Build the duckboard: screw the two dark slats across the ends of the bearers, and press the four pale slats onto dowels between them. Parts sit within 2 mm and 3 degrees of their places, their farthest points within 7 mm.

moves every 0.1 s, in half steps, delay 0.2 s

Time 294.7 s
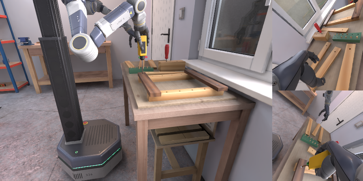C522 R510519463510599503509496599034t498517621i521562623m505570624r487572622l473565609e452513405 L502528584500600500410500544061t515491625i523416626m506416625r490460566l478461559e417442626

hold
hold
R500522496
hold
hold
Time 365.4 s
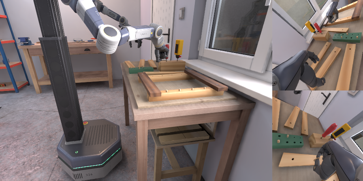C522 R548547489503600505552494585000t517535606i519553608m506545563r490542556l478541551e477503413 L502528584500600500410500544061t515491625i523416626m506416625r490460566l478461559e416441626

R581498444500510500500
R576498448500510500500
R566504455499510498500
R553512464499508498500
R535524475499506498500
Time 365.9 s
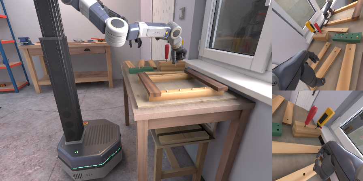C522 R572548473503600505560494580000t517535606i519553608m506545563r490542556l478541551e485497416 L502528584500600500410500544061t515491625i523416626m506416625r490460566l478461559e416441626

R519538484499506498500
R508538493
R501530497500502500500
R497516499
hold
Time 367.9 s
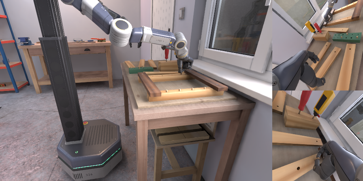C522 R576560470504600505563494577000t518535606i519553608m506545563r490542556l478541551e487498423 L502528584500600500410500544061t515491625i523416626m506416625r490460566l478461559e416441626

hold
Rt501504498i501496498
Rt500500501i500499500
Rt500498500i500501500
Rt500497500i500503500
Rt500496501i499504500
Rt500494501i499509500m500499503r500499502l500499501
Rt500498500m500499507r500497503l500498505
Rt500501499m500498507r500499506l500499504
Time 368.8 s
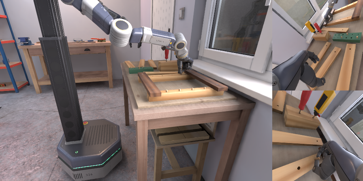C522 R576560470504600505563494577006t518530607i518558608m506545563r490542556l478541551e487499423 L502528584500600500410500544061t515491625i523416626m506416625r490460566l478461559e416441626

Rm500500506r500499504
Rm500500505r500500503l501499504
R497496499r500500502l501499504
R497496497r500500502l501499504e502494495
R497488497r500500502
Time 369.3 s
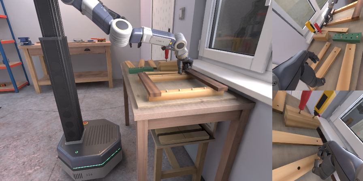C522 R576560470504600505563494577008t518530606i518563608m506543573r490540562l478539557e487499423 L502528584500600500410500544061t515491625i523416626m506416625r490460566l478461559e416441626

R499472496m500500501r500500502
R492470490r500500502
R480486476
R478504472
R487514484
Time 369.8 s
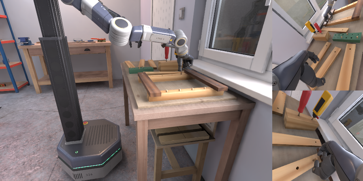C522 R575556469504600504563494577007t518531606i518563608m506543574r490540565l479539560e485498418 L502528584500600500410500544061t515491625i523416626m506416625r490460566l478461559e416441626

R496522495
R497528499
R497530499
R497532497i499500502
R494532496i499501503
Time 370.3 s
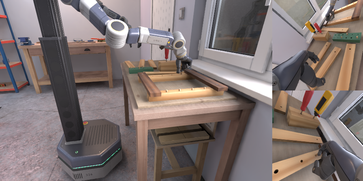C522 R573560466505600505563493577007t518531606i519562606m506543574r490540566l479539560e484500419 L502528584500600500410500544061t515491625i523416626m506416625r490460566l478461559e416441626

R494530496
R496528495i499502504
Ri499503505
R493526494i498504506
hold
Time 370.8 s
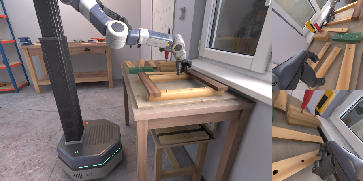C522 R573561467505600506563492577006t518531606i518561605m506543574r490540566l479539560e484501420 L501528584500600500410500544061t515491625i523416626m506416625r490460566l478461559e417442626

Ri498505507
R493514494t499497500i497510507
R493494494i497511507
R487470501497498503500i497512506e498488479
R475448514498494501500e493488471
R452448530500492500500t500499500i500499498e480500471
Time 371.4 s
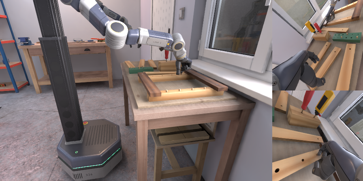C522 R572558466504600505563494578014t517528606i516571612m506543574r490540566l479539560e483500417 L502528584500600500410500544061t515491625i523416626m506416625r490460566l478461559e417442626

R425468545500490500500i501494496e468516478
R412488554500490500500i501494496e464524484
R411496557500490500500
R412498556500490500500
R412498556501490502500
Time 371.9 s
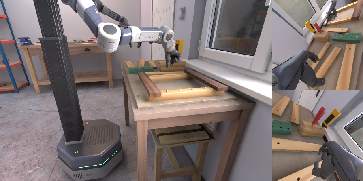C522 R553551479504600505555494583013t517527606i517567608m506543574r490540566l479539560e474504411 L502528584500600500410500544061t515491625i523416626m506416625r490460566l478461559e416441626

R411496557501490502500
R411496557500488500500e475518503
R411496557500488500500
R410498555501490502500
R411498557501490502500
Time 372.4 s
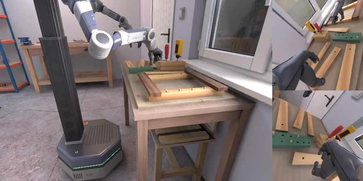C522 R526550497503600506546493589013t517527606i517567608m506543574r490540566l479539560e465511412 L502528584500600500410500544061t515491625i523416626m506416625r490460566l478461559e416441626

R412496556500490500500
R412496554500490500500
R412498554500490500500e491516521
R421506550500490500500e493514520
R437522538500490500500
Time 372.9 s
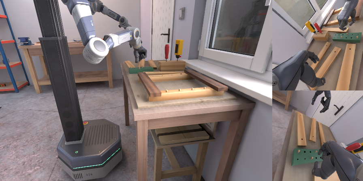C522 R502550513503600506537494593013t517527606i517567608m506543574r490540566l479539560e459517418 L502528584500600500410500544061t515491625i523416626m506416625r490460566l478461559e416441626

R458536523501492502500
R480540510
R494530502500498500500
R497514499
hold
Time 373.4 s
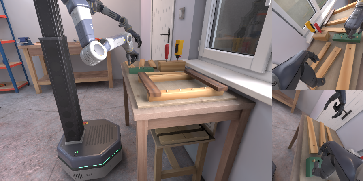C522 R495558518502600506533494594013t517527606i517567608m506543574r490540566l479539560e455520421 L502528584500600500410500544061t515491625i523416626m506416625r490460566l478461559e416441626

hold
hold
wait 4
R499510498t501503500i501495500
R501520497
R499520496i501495500
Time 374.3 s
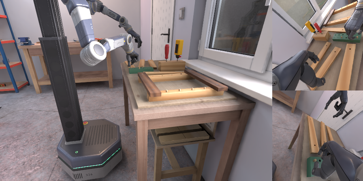C522 R495559518502600506533494594012t517528606i517566608m506543574r490540566l479539560e455520420 L502528584500600500410500544061t515491625i523416626m506416625r490460566l478461559e416441626

R497516499t500503500i501495500
R499510498i500495500
Rt499503500i500495500
Rt500503500i500495500
Rt500503500i501495500
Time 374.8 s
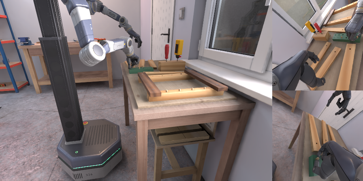C522 R495563518502600506533494594002t517533606i518557608m506543574r490540566l479539560e454521420 L502528584500600500410500544061t515491625i523416626m506416625r490460566l478461559e416441626

Rt500503500i501495499
Rt500499500i500499499
Rt500502498i500497497m500500499r500500499l500501499
R497496499t501505496i501495496m500500497r500500497l500500498
R497478499t501508496i501493496l501500497
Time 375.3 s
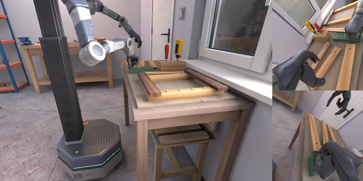C522 R495563518502600506533494594000t517534606i519554608m506543574r490540566l479539559e454521420 L502528584500600500410500544061t515491625i523416626m506416625r490460566l478461559e416441626

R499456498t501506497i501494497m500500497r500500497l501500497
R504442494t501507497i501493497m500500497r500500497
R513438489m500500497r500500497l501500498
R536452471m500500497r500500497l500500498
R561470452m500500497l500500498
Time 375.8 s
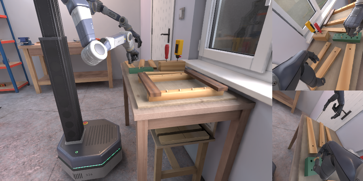C522 R496551517502600506533494594000t518535606i519553607m507543569r490540561l479539555e458519420 L502528584500600500410500544061t515491625i523416626m506416625r490460566l478461559e416441626

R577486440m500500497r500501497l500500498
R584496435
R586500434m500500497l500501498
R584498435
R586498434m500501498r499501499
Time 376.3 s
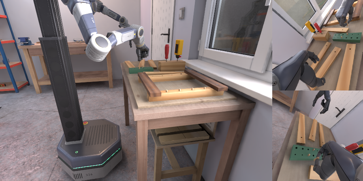C522 R517547501502600506533494594000t518535606i519553608m507543565r490540557l479539552e465512412 L502528584500600500410500544061t515491625i523416626m506416625r490460566l478461559e416441626

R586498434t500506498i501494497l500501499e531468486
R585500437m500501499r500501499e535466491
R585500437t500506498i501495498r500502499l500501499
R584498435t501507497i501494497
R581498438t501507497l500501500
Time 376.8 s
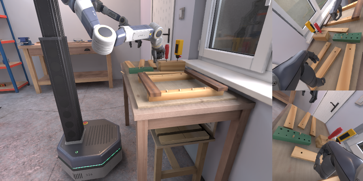C522 R544547481502600506533494594000t518539605i520549606m507545563r490542556l478541551e473503409 L502528584500600500410500544061t515491625i523416626m506416625r490460566l478461559e416441626

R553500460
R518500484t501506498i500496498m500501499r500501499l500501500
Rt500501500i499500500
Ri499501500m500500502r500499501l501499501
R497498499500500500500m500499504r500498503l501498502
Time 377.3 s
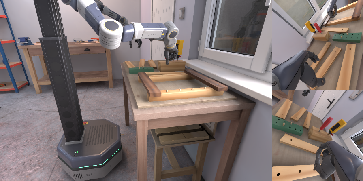C522 R553547474502600506532494594000t518539606i521549607m507545562r490544555l478542551e478500410 L502528584500600500410500544061t515491625i523416626m506416625r490460566l478461559e416441626

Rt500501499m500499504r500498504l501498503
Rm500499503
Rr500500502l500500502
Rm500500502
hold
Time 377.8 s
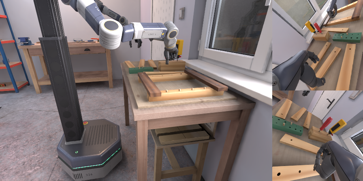C522 R553547474502600506532494594000t517539605i520551607m507544567r490541559l478540554e478500410 L502528584500600500410500544061t515491625i523416626m506416625r490460566l478461559e416441626

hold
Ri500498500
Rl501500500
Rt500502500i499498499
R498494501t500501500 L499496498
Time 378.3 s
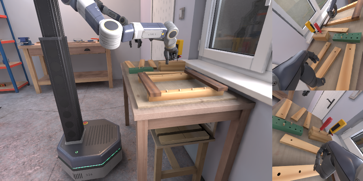C522 R553547474502600506532494594000t517539606i520550608m507544568r490542560l479540555e478500410 L502528584500600500410500544061t515491625i523416626m506416625r490460566l478461559e416441626

R496476501500498500500t500498501i499504500m500499502r500500502l500500502 L499488498
R488462507500494500500t500492500i498512500m500499504r500498503l501498503 L501486497
R471466524500492500500t500490500i498515500m500500505r500498504l500498503 L505500496
R450482541500490500500t500491500m500499503l500499503 L504512494
R436500555500488500500m499500502r500500502e487514501 L501510497
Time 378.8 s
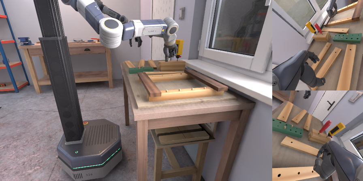C522 R550541477502600506529494596005t517532606i518561607m507543572r490540563l479539557e479498410 L503527584500600500410500544061t515491625i523416626m506416625r490460566l478461559e417441626

R428512563500488500500r500500502e485518506
R424518564500488500500m500501501e485522512 L499498498
R424518564500488500500r500500501e488522513
R426518563502486499500e491522516
R426518563502486499500e493520520
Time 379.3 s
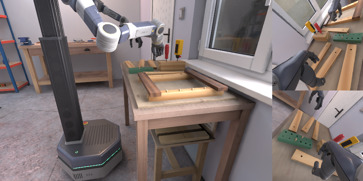C522 R531544494501600505518494598012t517528606i517566607m506544574r490540566l479539559e475504411 L503528584500600500410500544061t515491625i523416626m506416625r490460566l478461559e418442626

R426518563500488500500
R429522560500488500500
R442534549500488500500
R461544532500490500500
R480544514500494500500
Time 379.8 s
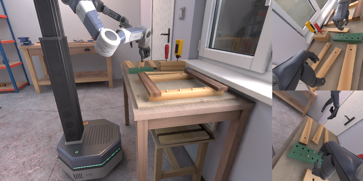C522 R512552512501600506504494600012t517528606i517566607m506544574r490540566l479539559e473509418 L503528584500600500410500544061t515491625i523416626m506416625r490460566l478461559e418441626

R493534503502496499500
R497518499
hold
hold
hold
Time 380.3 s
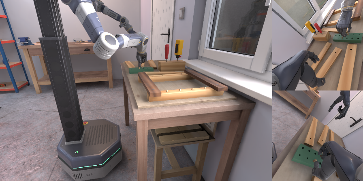C522 R510558514501600506502494600012t517528606i517566607m506544574r490540566l479539559e471512420 L503528584500600500410500544061t515491625i523416626m506416625r490460566l478461559e418441626

hold
hold
hold
L499496496
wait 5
R499508496t500505500i500495500
R499518496
R499520498
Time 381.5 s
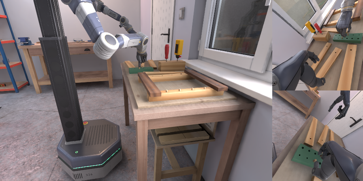C522 R510559514501600506502494600011t517528606i517565608m506544574r490540566l479539559e470512420 L503528583500600500410500544061t515491625i523416626m506416625r490460566l478461559e418441626

R499516498i500495500e503498501
R497508499t500501500
Rt500502500i500495500
Rt500503500i501495500
Rt500503500i501495500
